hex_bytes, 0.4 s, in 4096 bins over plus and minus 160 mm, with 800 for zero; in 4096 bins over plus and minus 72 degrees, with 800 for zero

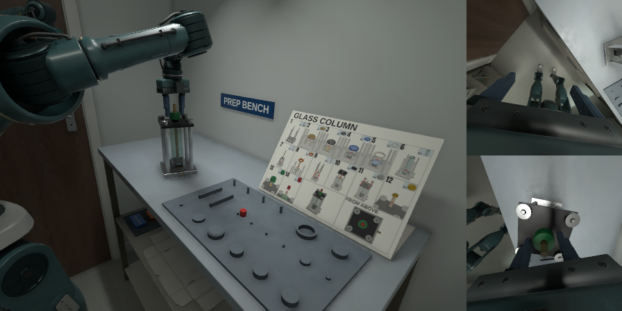R -214 178 895, -1 100 0, 71 1 71, 49. L -614 73 873, 0 100 0, 97 0 -25, 110. Base. Camera 412, 1 36 93, 100 -3 0

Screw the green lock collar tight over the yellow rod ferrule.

8038038048027F92E18EA800800800800800800000800800800
